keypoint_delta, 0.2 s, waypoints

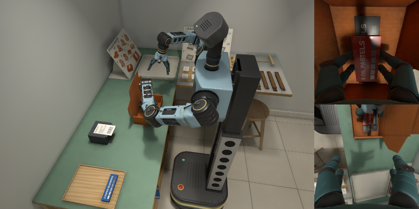R -12 776 1171, -17 98 3, -97 -17 18, 112, tips 19 -66 131, 19 66 131, -19 66 131, -19 -66 131. L -89 995 1012, 0 100 0, 98 0 -18, 55, tips 19 35 131, 19 -36 131, -19 -36 131, -19 36 131. Base. Camera 1027, -2 68 73, 100 3 0

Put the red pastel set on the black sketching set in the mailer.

R500500500500500500500500500t500500500i500499500m500500500r500500500 L500500500516499497484499503t500510500i500490500m500490500r500510500 B500500500
